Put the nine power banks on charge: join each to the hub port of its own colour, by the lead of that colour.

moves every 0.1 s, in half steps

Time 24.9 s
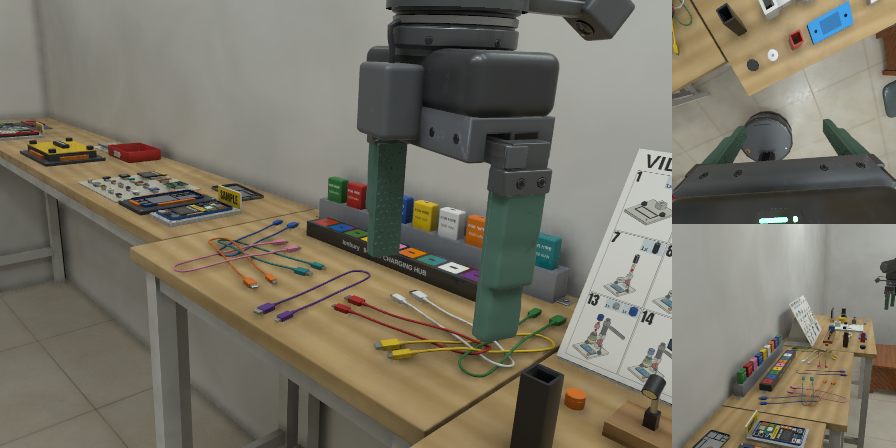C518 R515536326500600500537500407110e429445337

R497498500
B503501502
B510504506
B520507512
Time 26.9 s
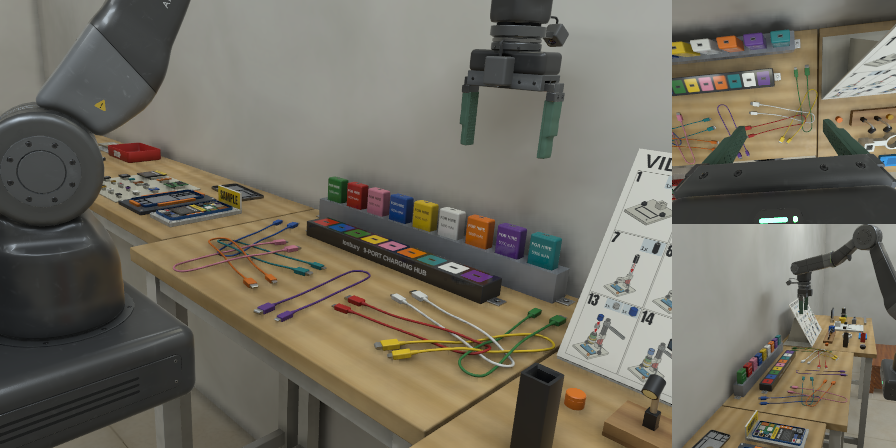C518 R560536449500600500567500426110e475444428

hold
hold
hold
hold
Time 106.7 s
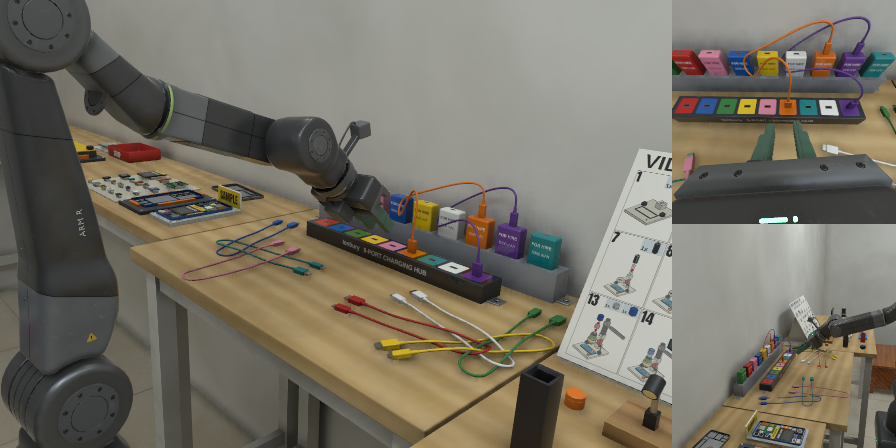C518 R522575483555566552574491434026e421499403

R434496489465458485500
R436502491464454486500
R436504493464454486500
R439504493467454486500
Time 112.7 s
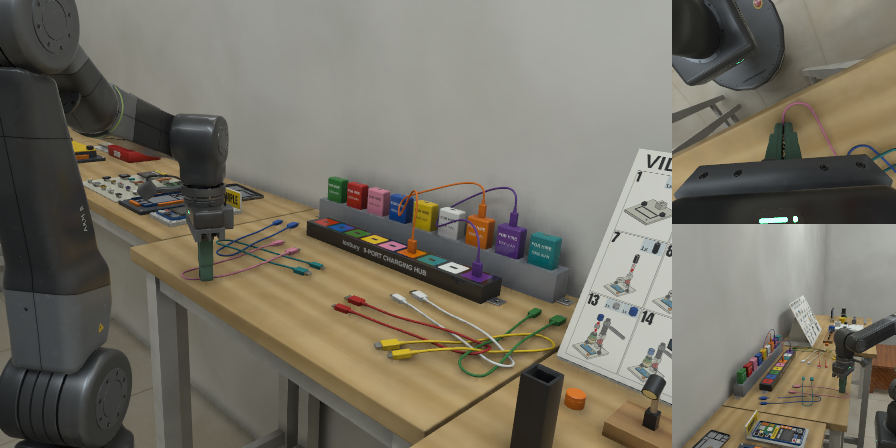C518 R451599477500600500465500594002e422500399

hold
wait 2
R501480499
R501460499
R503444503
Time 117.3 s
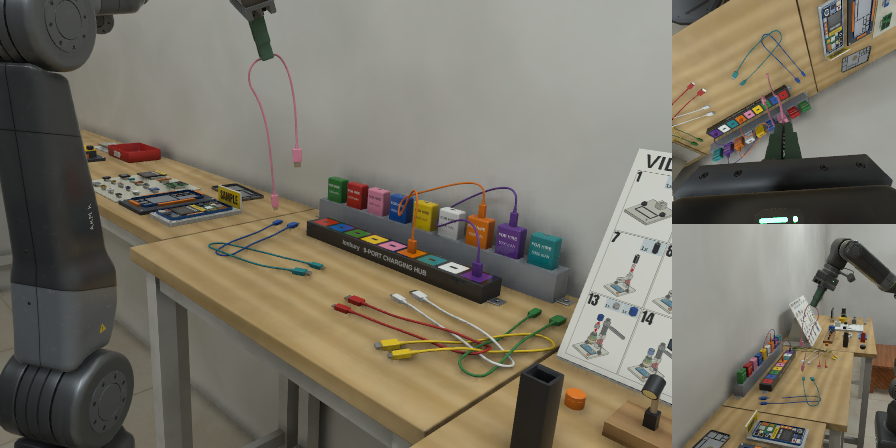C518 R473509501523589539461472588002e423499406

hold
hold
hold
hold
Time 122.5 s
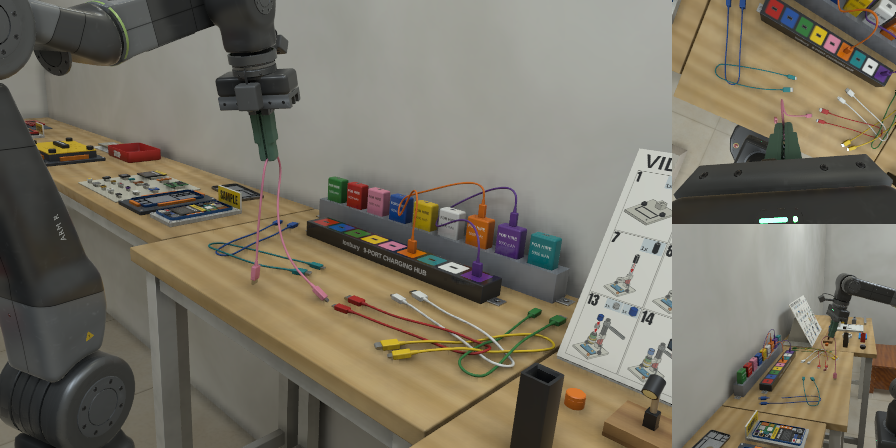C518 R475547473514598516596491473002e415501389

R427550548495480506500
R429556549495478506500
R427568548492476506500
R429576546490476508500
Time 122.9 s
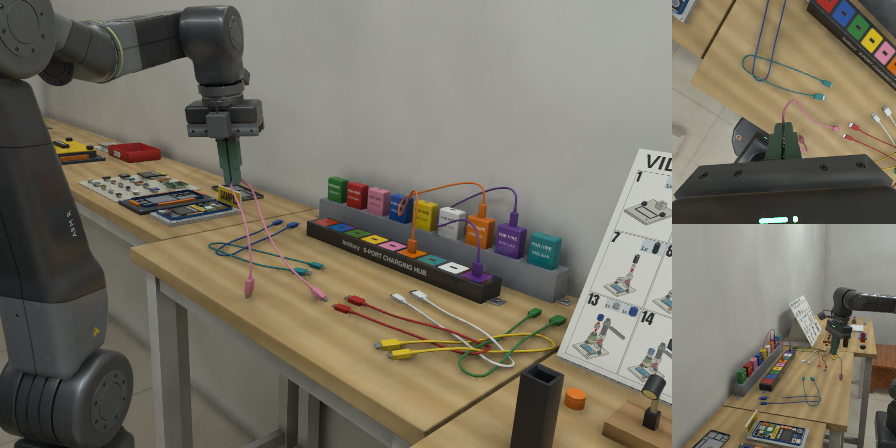C518 R460561484507599512599494490002e419500391

R430584545488476508500
R431588543488476508500
R435590539488478508500
R444588535489480506500
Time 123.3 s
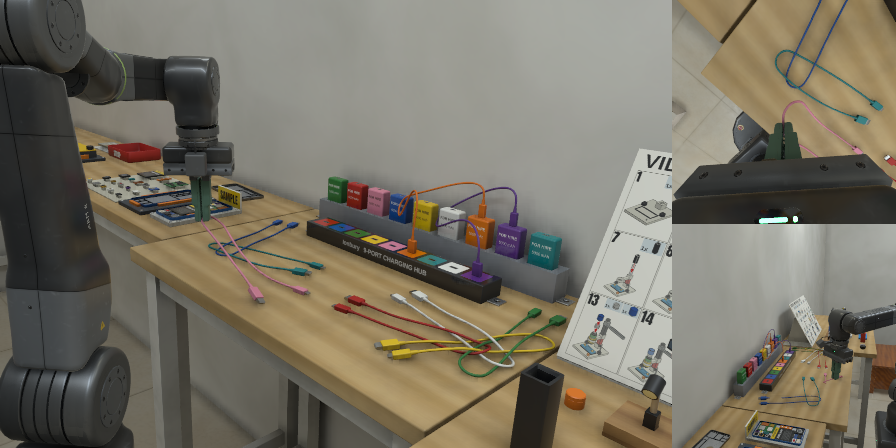C518 R445580493501600503600499507002e422499402

R452582532492482503500
R459572528496484502500
R467554522499490501500
R475536515500494500500
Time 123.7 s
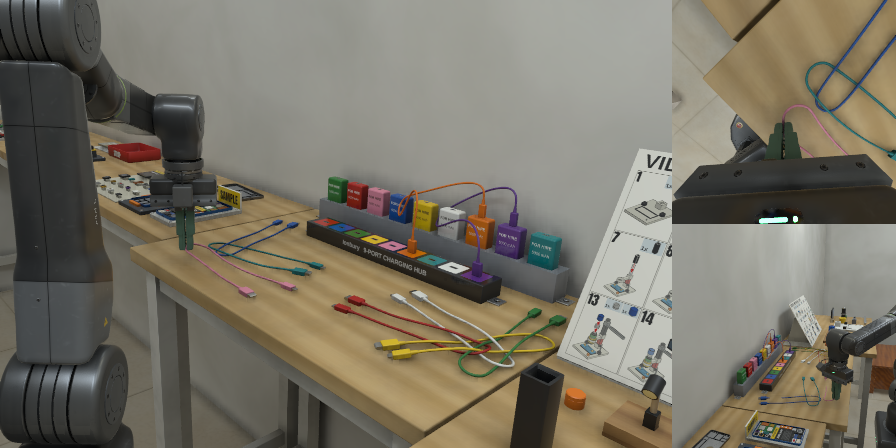C518 R437594498500600500599500517002e422500414

R483520509
R490508505
hold
R500500500
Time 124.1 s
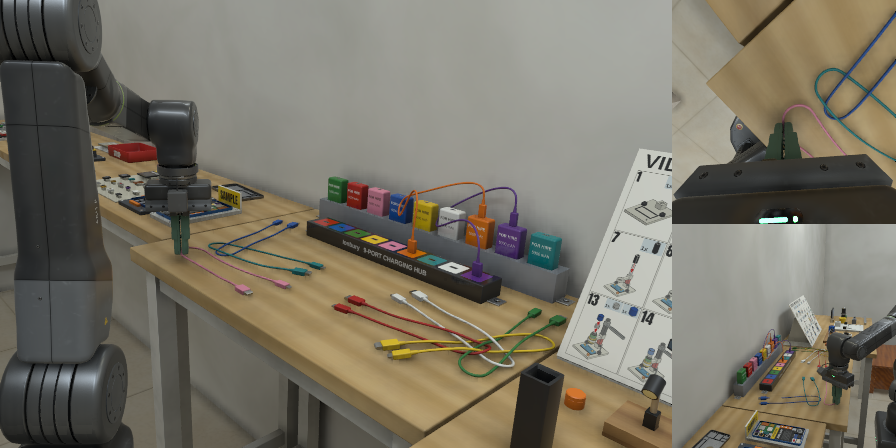C518 R435596499500600500598500518002e422500416

hold
hold
R501498499500500500525
hold
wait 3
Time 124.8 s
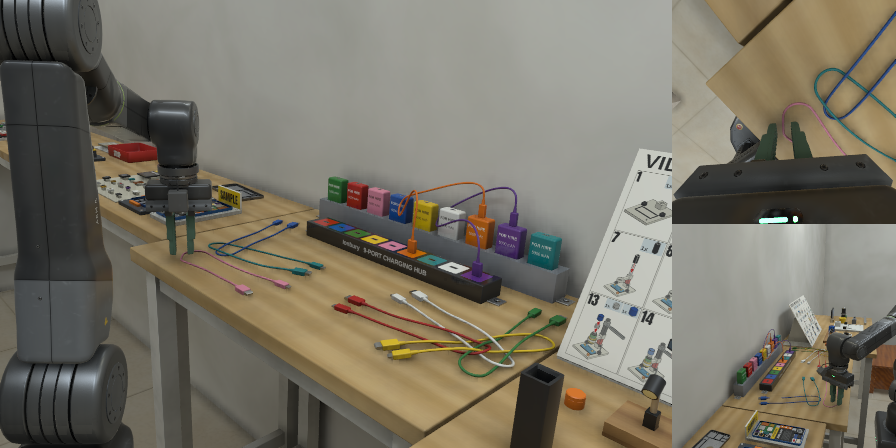C518 R435596499500600500598500518027e422500416

hold
R500498500
R500490500
R501480499
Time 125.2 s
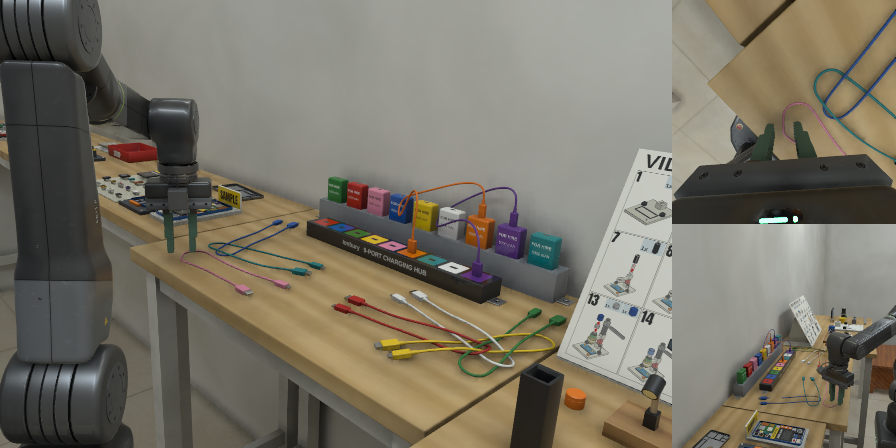C518 R435595500500600500598500518027e422500416

R501466499
R503458500
R517454502504492496500
R537454504506484487500
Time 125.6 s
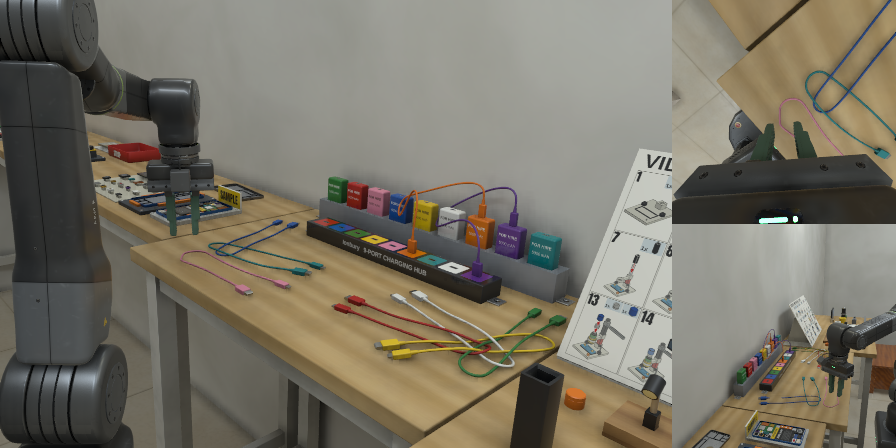C518 R438586500503600502598497522027e422500412

R562464502497472476500
R582478501487464467500
R592490502478460464500
R595494499470462465500
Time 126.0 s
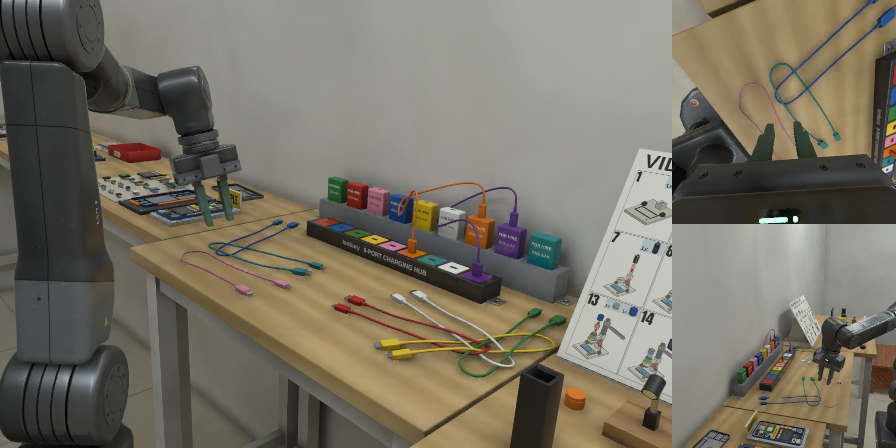C518 R455581500526596495585480548027e423500415

R595500499463464466500
R595504499460464469500
R593510498456468474500
R589514497454470477500
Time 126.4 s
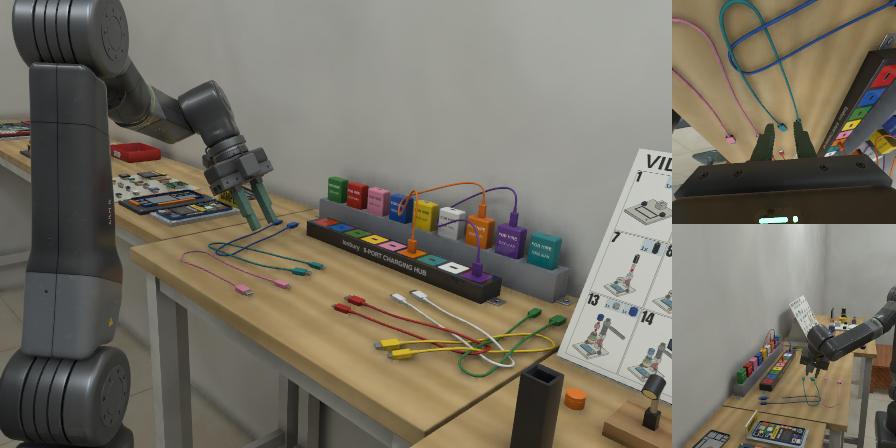C518 R475582500548584476566483573027e425502429

R578518495455476481500
R563522493460482485500
R548528492470490492500
R531530493483498498500
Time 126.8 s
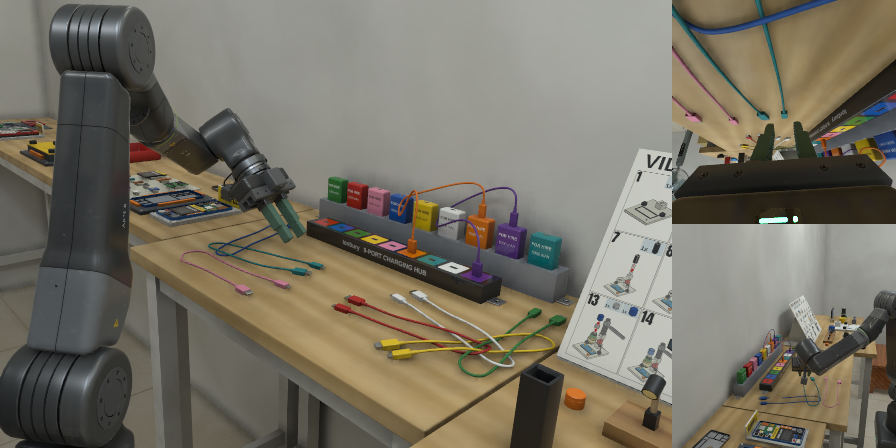C518 R488588499558572461557499582027e428506442

R514520494493502499500
R504510496
R500504497
R500504497
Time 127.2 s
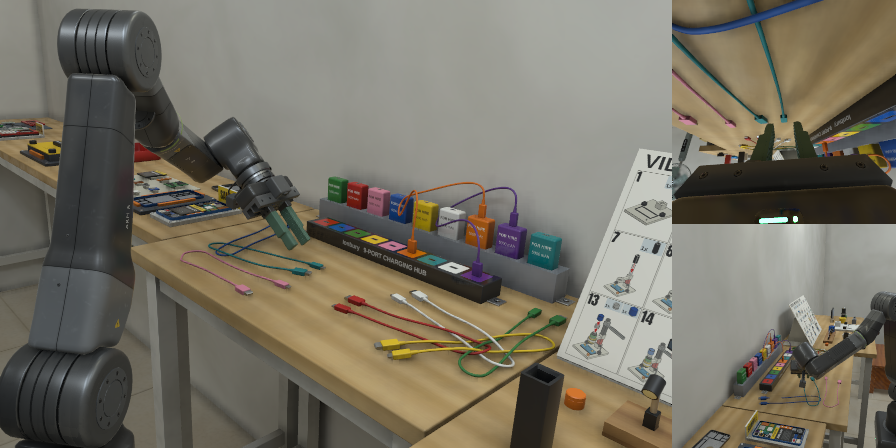C518 R489590499558571460557500582027e429507445

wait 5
R500498497
hold
hold
R512504489
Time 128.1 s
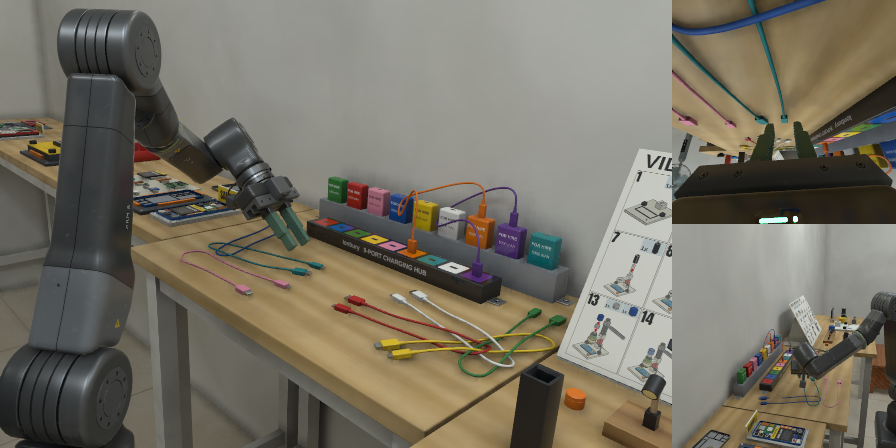C518 R489590499558571460557500582027e429507445

R523508480
R530512476
R529514477
R525514482
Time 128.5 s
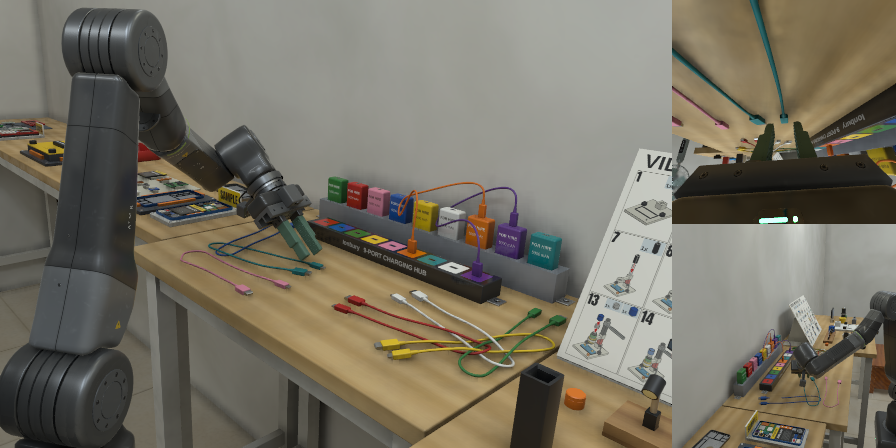C518 R495593494558571460557500582027e431507444

R516514488
R510514492
R503512497
R499510499
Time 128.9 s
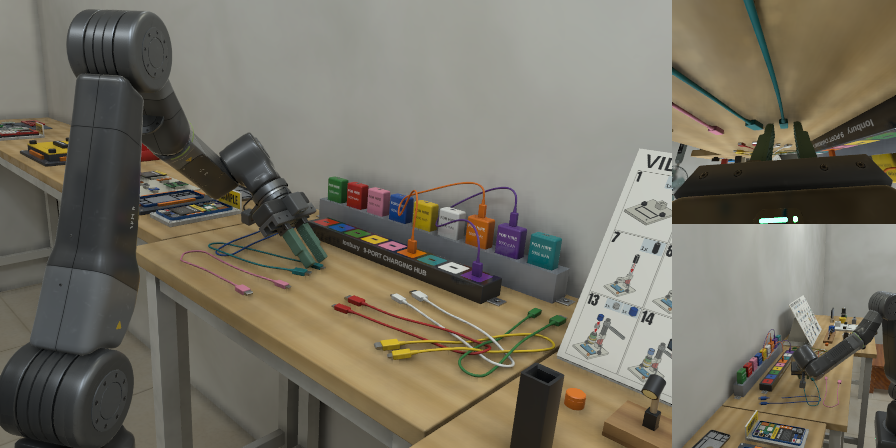C518 R497596493558571459557500582027e432507445

R499508499
hold
hold
R500502497500500500473
R500500497
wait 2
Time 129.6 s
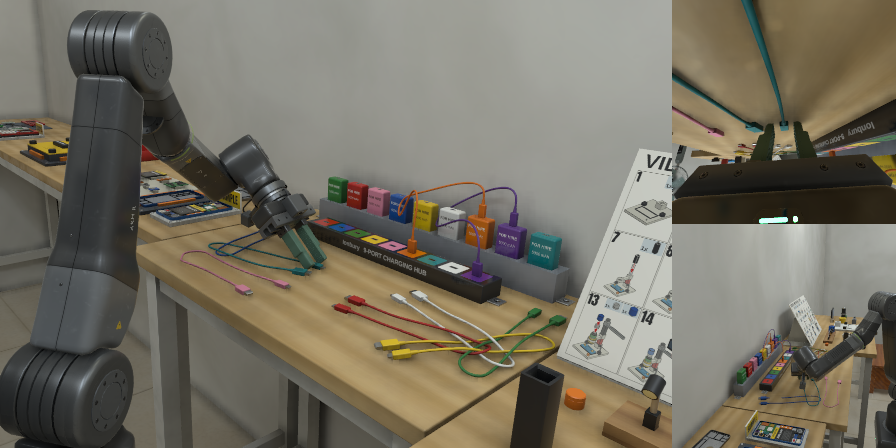C518 R497597493558571459557500582026e432508445

hold
hold
hold
hold
R500492500
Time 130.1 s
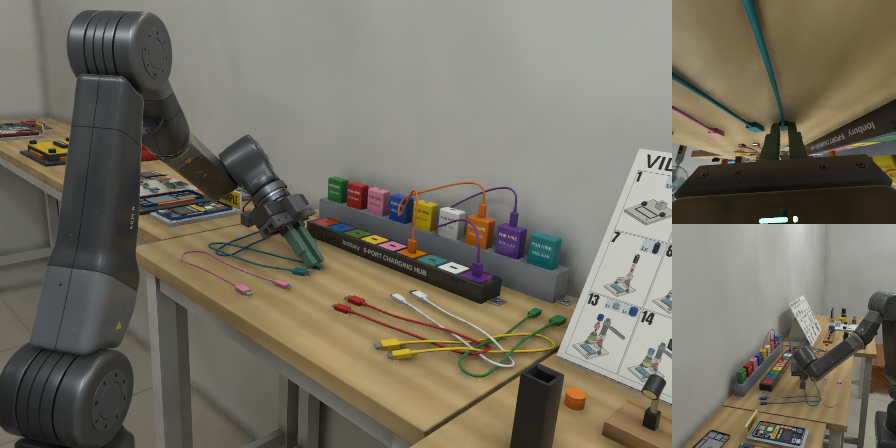C518 R496597493558571459557500582011e432508445

R500484500
R500474497
R503468497503502500500
R512462495510508501500
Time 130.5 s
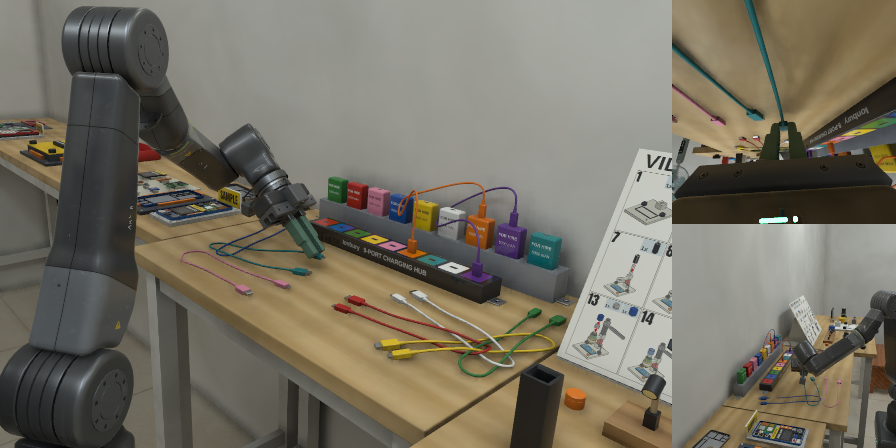C518 R497591493557571460558499581011e432507443

R526458492521514500500
R540460488533522503500
R550468483540528506500
R559472483544532508500
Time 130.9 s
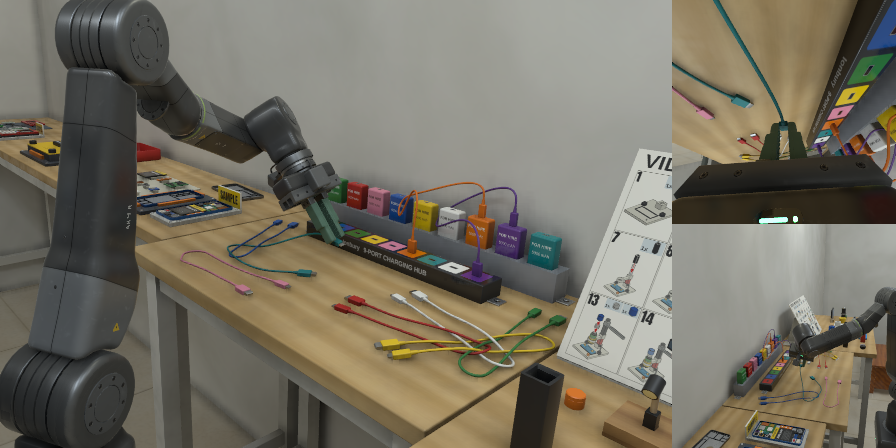C518 R506584490548582470572482567011e434504435

R561474483546534506500
R564474483544536505500
R567474482544538505500
R571474481543538503500
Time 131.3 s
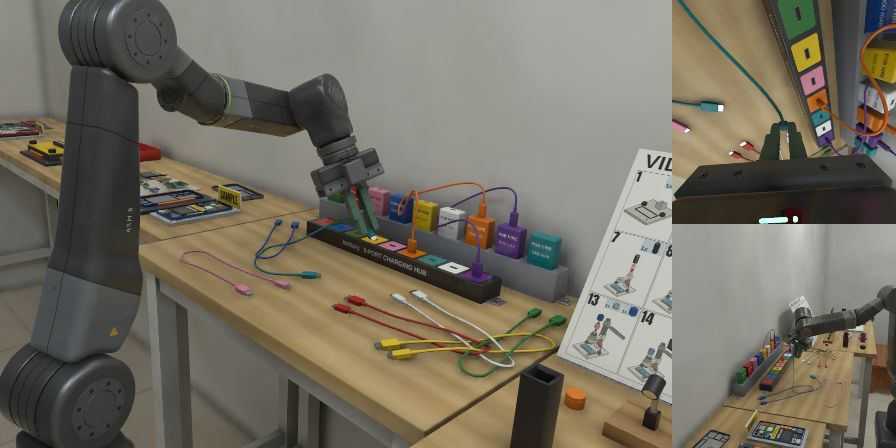C518 R521578487538591487588468536011e437503429

R574474481544538502500
R574476481544538502500
R577474480544538502500
R581474482544536502500
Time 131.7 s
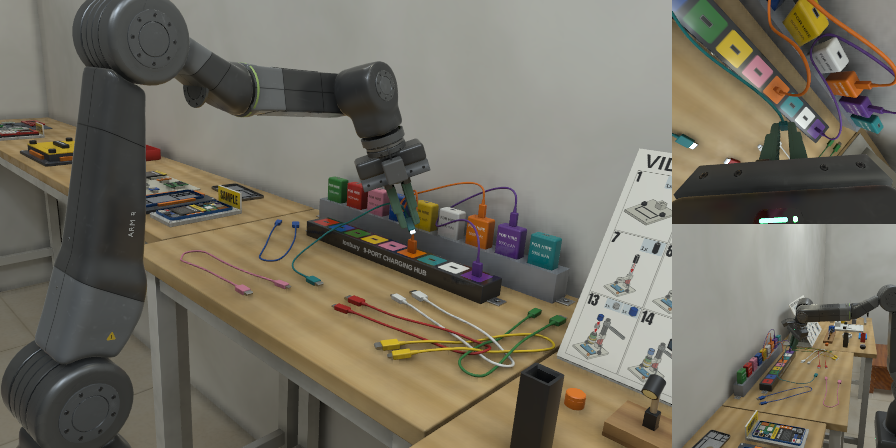C518 R538573483536593508593464498011e442503426

R584476479543536501500
R587476479543538501500
R588476480545538501500
R590474478545536501500
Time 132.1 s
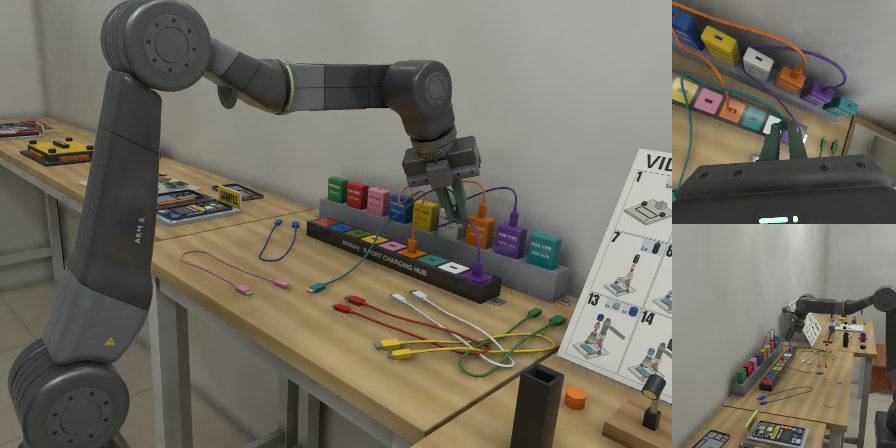C518 R557568479539588527588473461011e449504424

R594476477544536499500
R595478478544536499500
R594480480545534501500
R587484481541530499500
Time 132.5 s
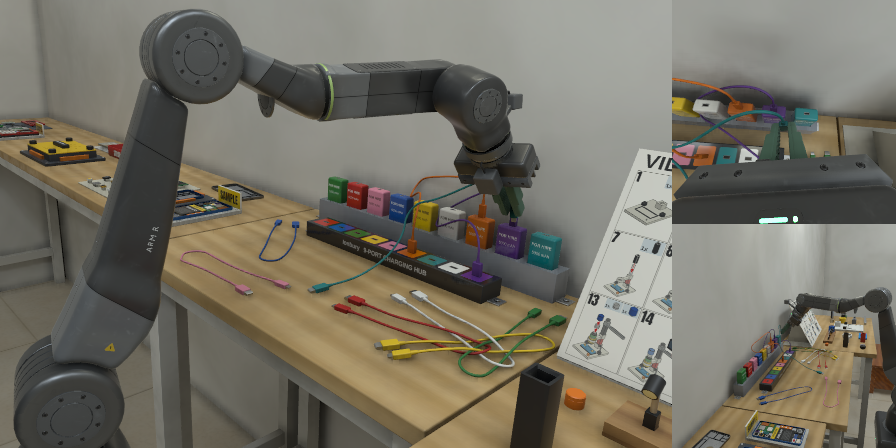C518 R578564474548576543574491434011e459507423

R576492485533524500500
R556504491520514502500
R537510498508506500500
R517510499
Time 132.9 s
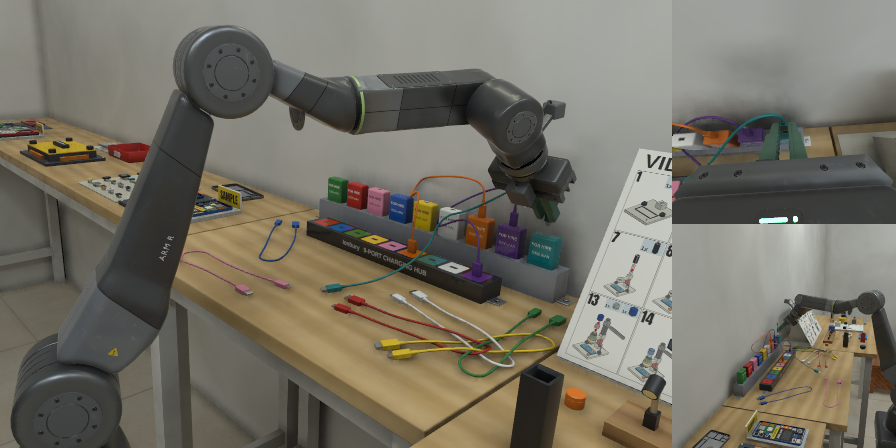C518 R589565473552571548568500426011e468511424

R503506500500502500500
R497504500
hold
R497500500
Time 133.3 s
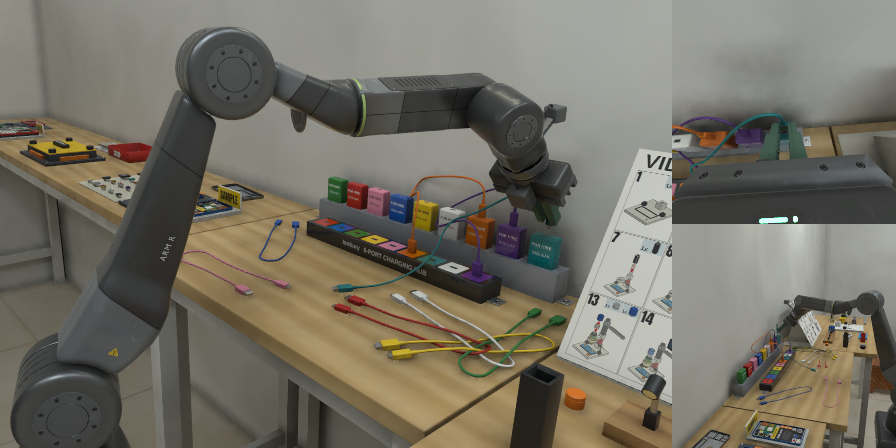C518 R589566472552571548567500426011e469511424

hold
hold
hold
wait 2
R496498502
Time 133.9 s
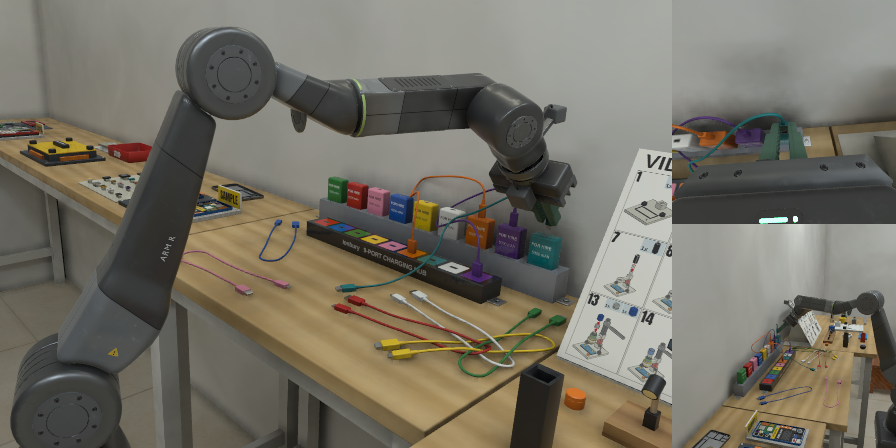C518 R589566472552571548567500426011e469512424

hold
hold
hold
R497504500
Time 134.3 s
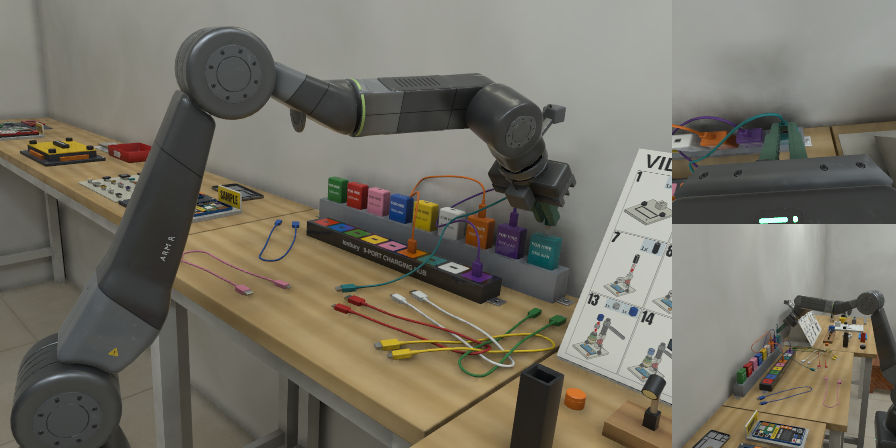C518 R589566473552571548567500426011e468511424

R497510500
R497512500
R497512500
R497510500
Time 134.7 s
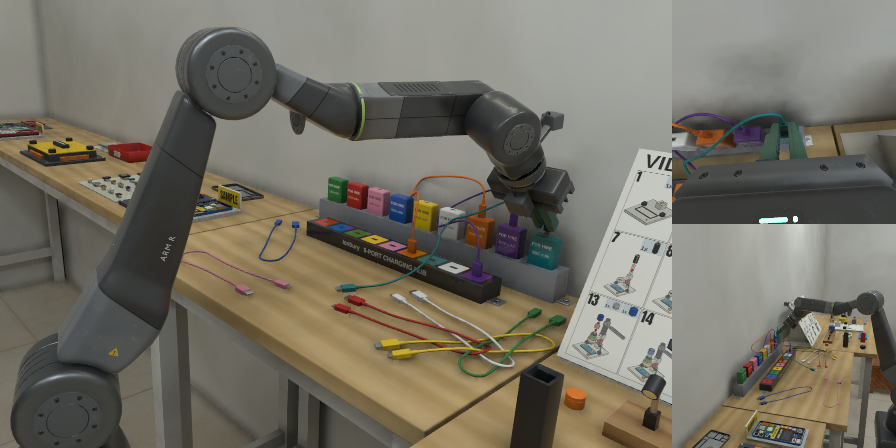C518 R589569473552571548567500426011e469512424

R497512500
R497514500
R497518500
R499522501
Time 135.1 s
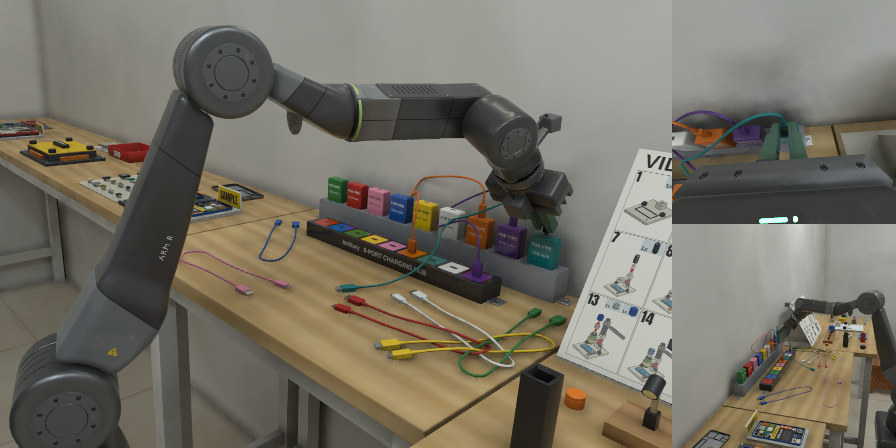C518 R589570473553569548567500426011e468511424

R499528501
R499530501
R499534501
R499530501
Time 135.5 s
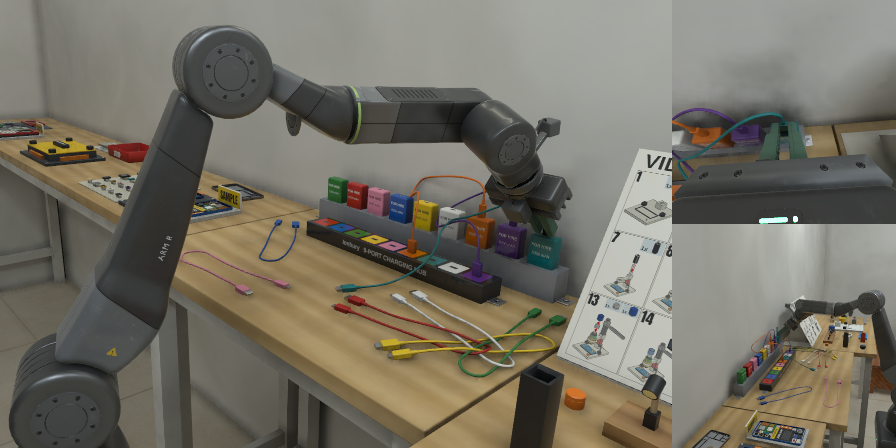C518 R589571472554568549567500426011e468511424

R500528503
R500516503
R500506503
R499502501
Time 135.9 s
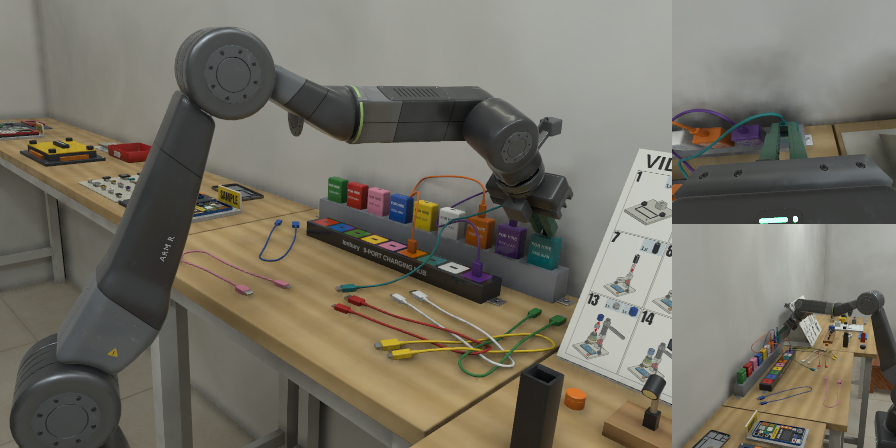C518 R589571473553570548567500426011e469512424

hold
hold
R497498500500500500500
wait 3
R499498499500500500519
hold
hold
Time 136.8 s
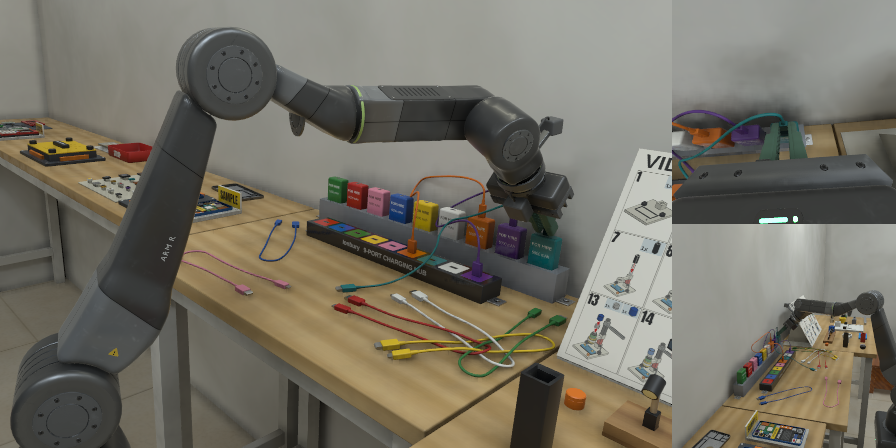C518 R589571473552571548567500426011e469512424

hold
R497498500
hold
R496496499
R491492495
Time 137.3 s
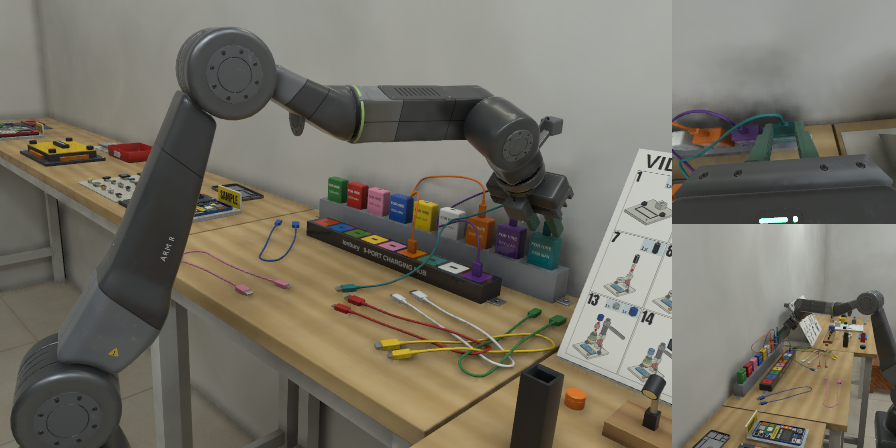C518 R589571473552571548567500426030e469511424

R484484488
R475470480
R467458473
R462448468
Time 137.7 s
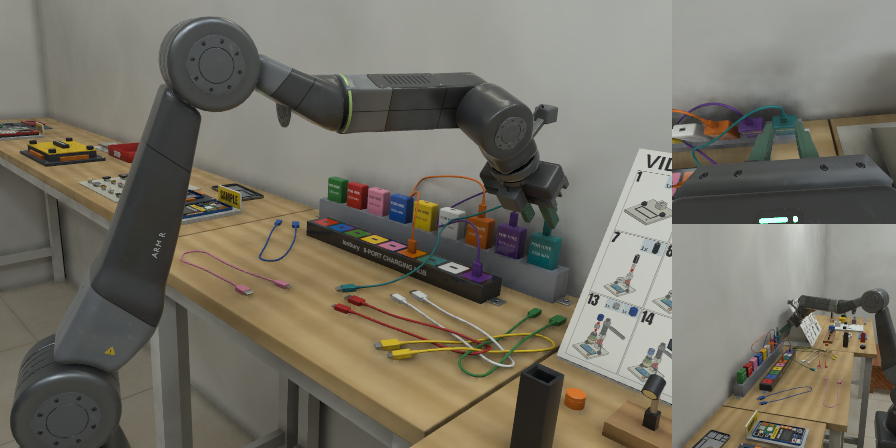C518 R584565469553570548567500426030e463509421

R449448470499500504500
R424456483499502516500
R400472501496506529500
R381490519491510543500
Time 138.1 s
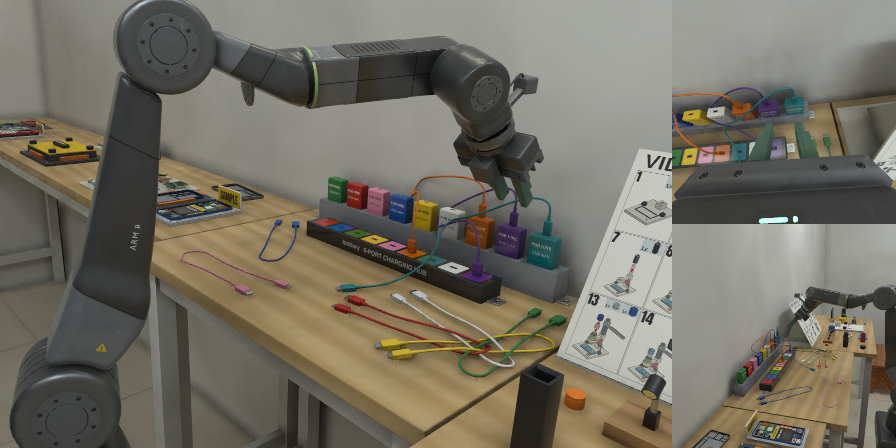C518 R569556465545576546565507424030e452504417

R370502534484512550500
R367508539480514552500
R367512539474516549500
R369514541466516547500
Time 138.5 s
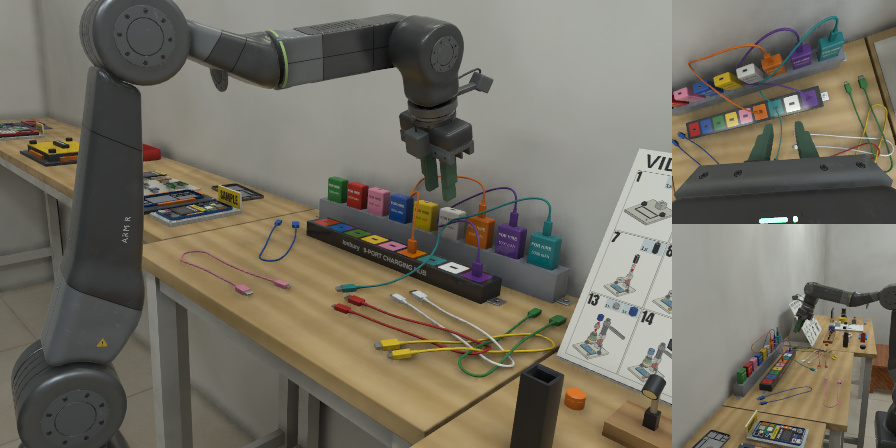C518 R541557472518594530552517416030e444503419

R376514539462516542500
R393514532462516533500
R415510526466512526500
R439506520477506517500
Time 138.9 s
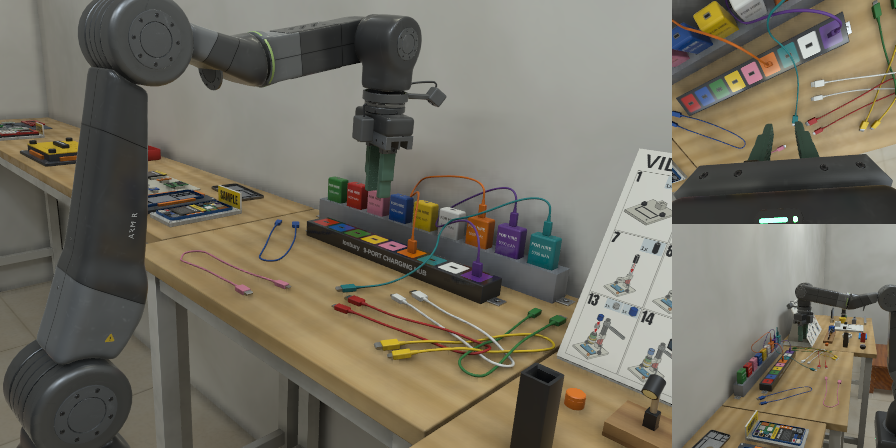C518 R518560479496600503539504408030e444503426

R458506513486502509500
R479506505
R493506502
R500504500
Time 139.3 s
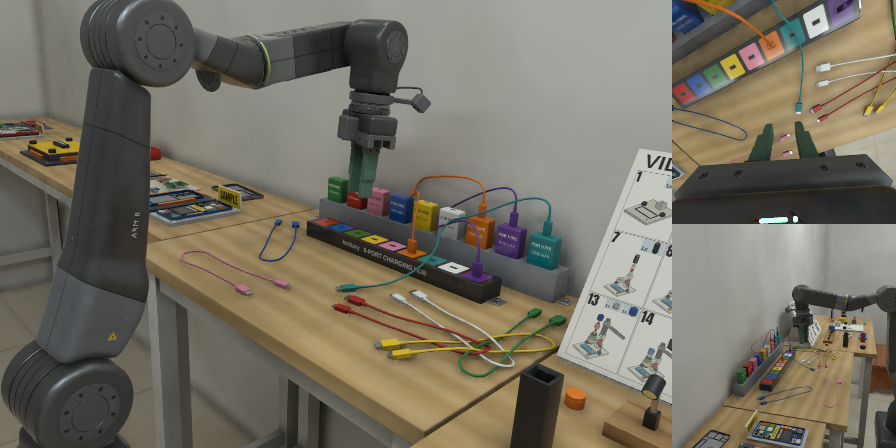C518 R513561481492600497538500408030e443504427

R500502500
hold
R499500499
hold
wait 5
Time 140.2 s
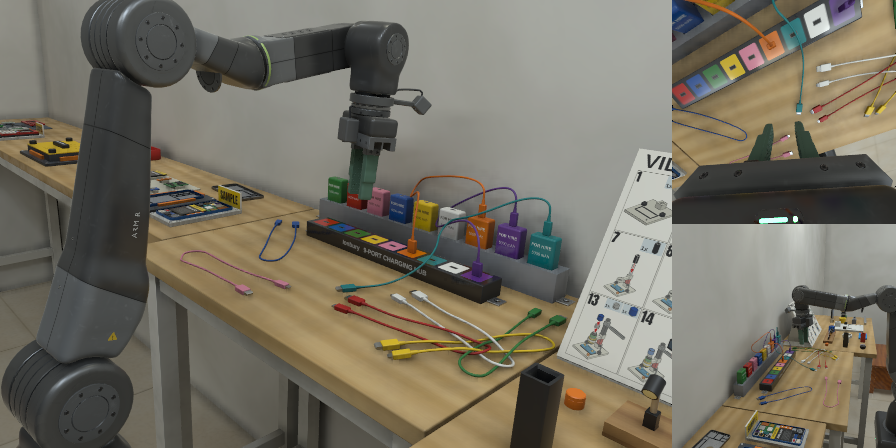C518 R513562481492600497538500408030e444504427

R500486497
R500472497
R499478499
hold
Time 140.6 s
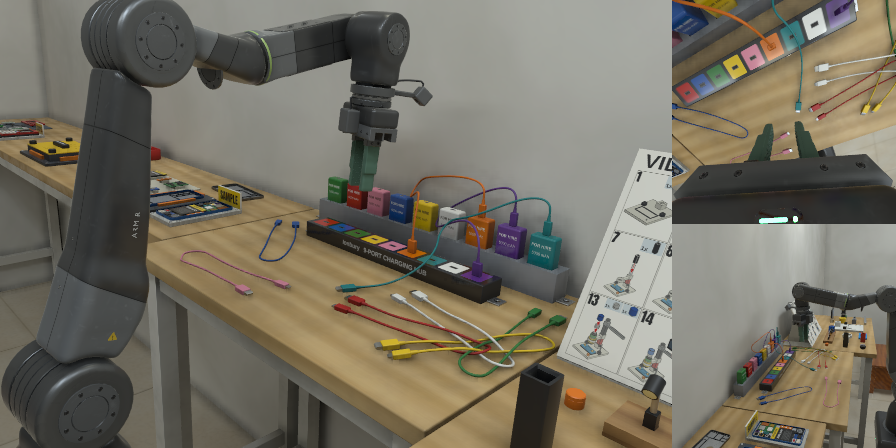C518 R513558481492600497538500408030e444504427

R499500499499500501500
hold
hold
R499496499
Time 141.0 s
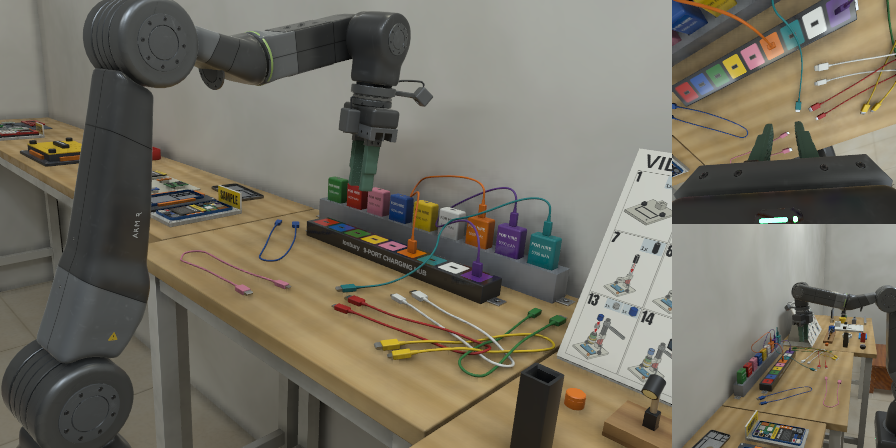C518 R513558481491600497538500408030e444504428

R499490499e499492499
R499476499e499478499
R499460499e499464499
R499450499e500458500
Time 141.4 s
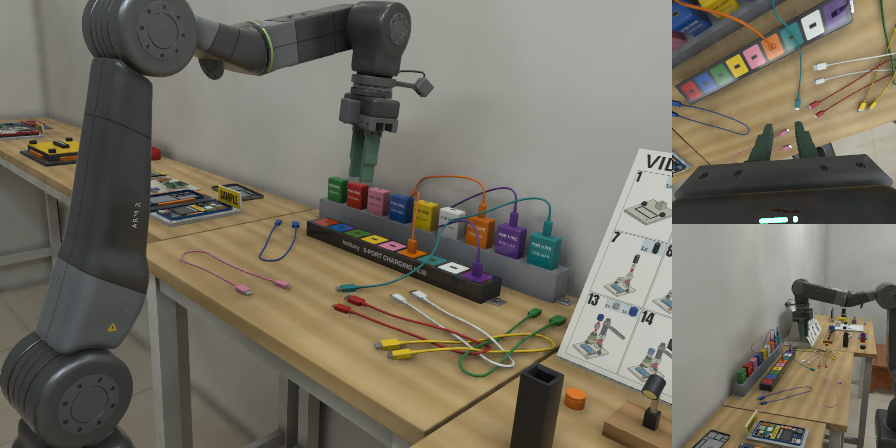C518 R513553481492600497538500408030e444500428

R499448499e500458500
R499454499e500458500
R499458499e500458500
R499458499e500458500
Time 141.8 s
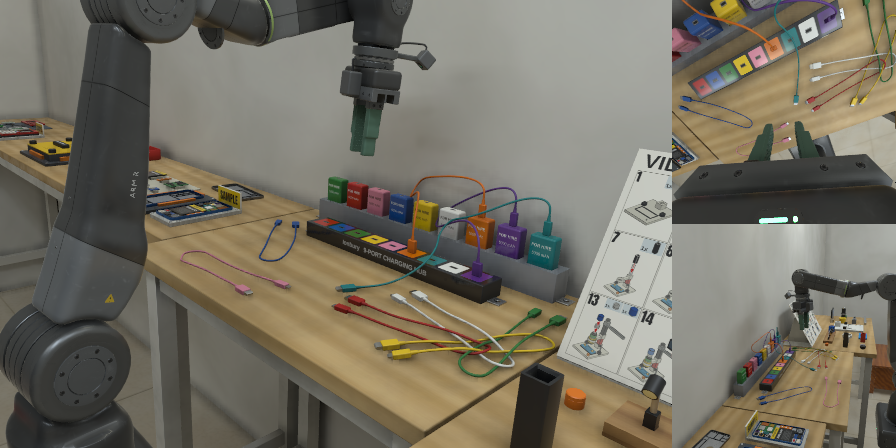C518 R513543481491600497538500408030e444491428

R499458499e500458500
R499458499e500458500
R499462499e499458499
R499476499e499462499
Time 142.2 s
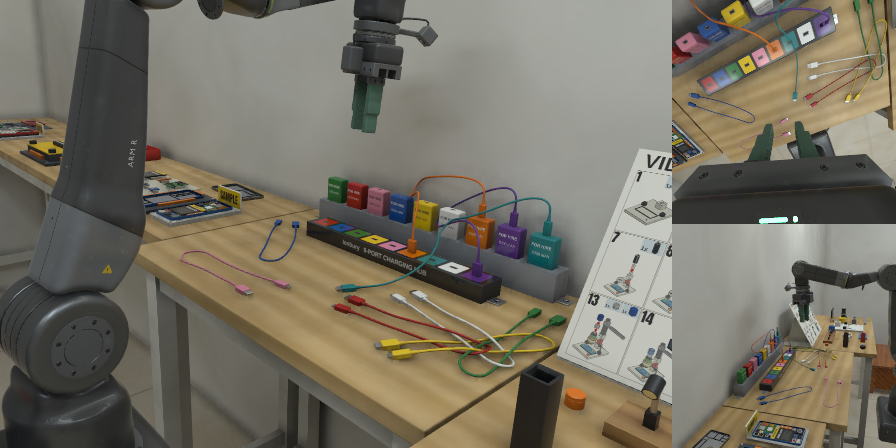C518 R513534481492600497538500408030e444481428

hold
hold
hold
hold
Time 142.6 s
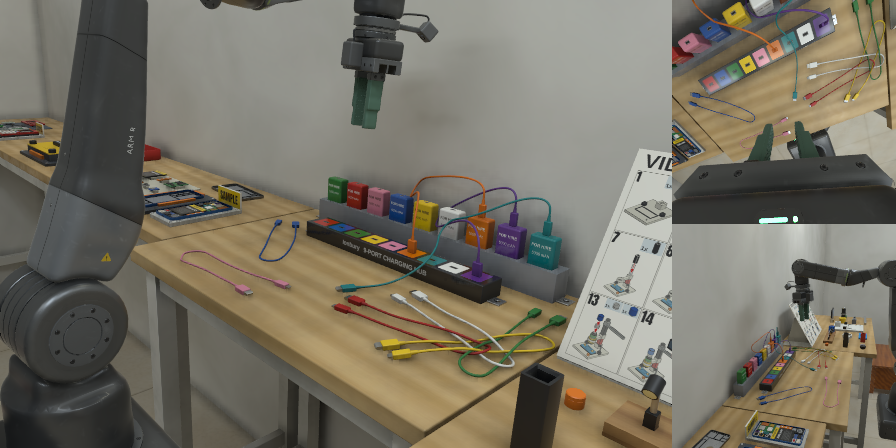C518 R513533481492600497538500408030e444479428

hold
R498516493496502504500
R499540486493504510500
R500564482490504520500
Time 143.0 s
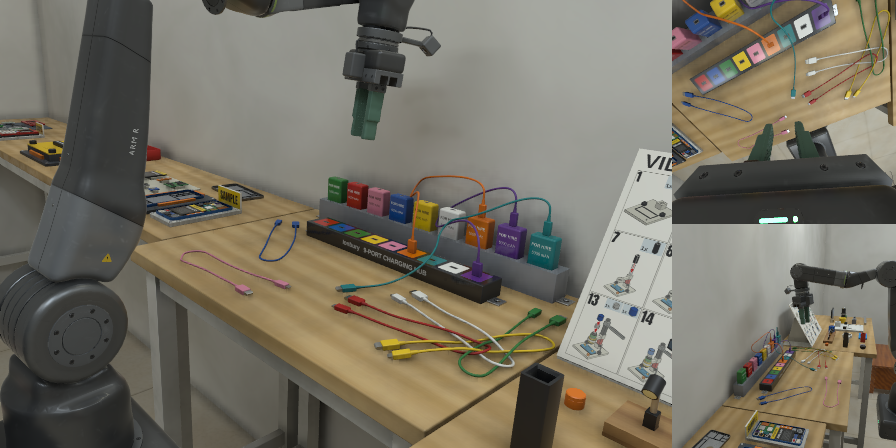C518 R513539479486599494537499407030e445479429

R499580477489506527500
R497598473488508537500
R496606472488510543500
R493610472490512544500
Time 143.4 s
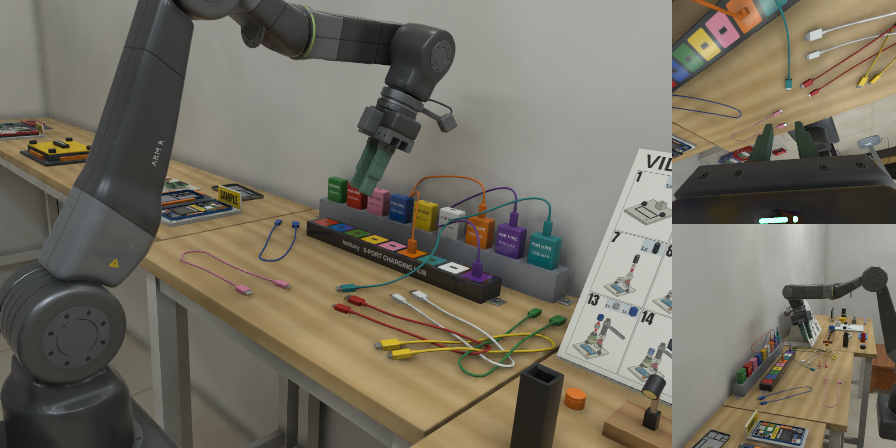C518 R513561474458590487531500405030e457485435

R492606474491512543500
R489592476491508540500
R489578482492506533500
R487558488493504520500
